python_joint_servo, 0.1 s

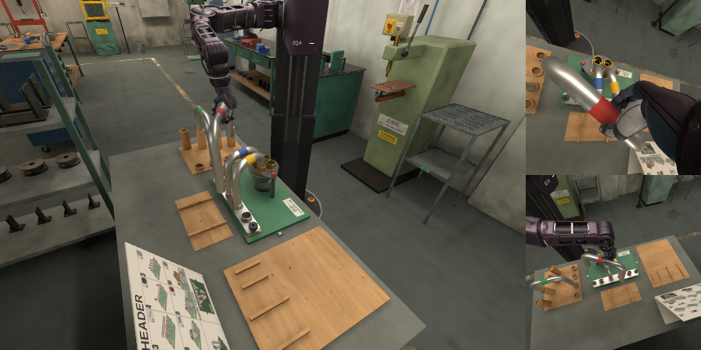R joints 88 51 -101 77 97 -76 -66, 512 -315 390, -2 -53 -85, -2 85 -53, 28, tips 14 19 105, 18 60 106, 4 60 106, -10 60 102, -22 55 92. Torso joints 923. Base. Camera 1316 -134 741, -80 -3 -60, -4 100 1
arm.servo_j([1.532, 0.893, -1.767, 1.344, 1.687, -1.331, -1.149])
arm.gripper.move(0.028)
arm.move_thumb(0.014, 0.019, 0.105)
arm.move_index(0.018, 0.060, 0.106)
arm.move_middle(0.004, 0.060, 0.106)
arm.move_ring(-0.010, 0.060, 0.102)
arm.move_little(-0.022, 0.055, 0.092)
torso.move(0.923)
base.move(0.000, 0.000, 0.000)

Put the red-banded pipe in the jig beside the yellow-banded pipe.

arm.servo_j([1.604, 0.763, -1.872, 1.299, 1.764, -1.273, -0.980])
arm.gripper.move(0.013)
arm.move_thumb(0.012, 0.040, 0.098)
arm.move_index(0.017, 0.045, 0.102)
arm.move_middle(0.004, 0.051, 0.103)
arm.move_ring(-0.010, 0.056, 0.101)
arm.move_little(-0.022, 0.054, 0.092)
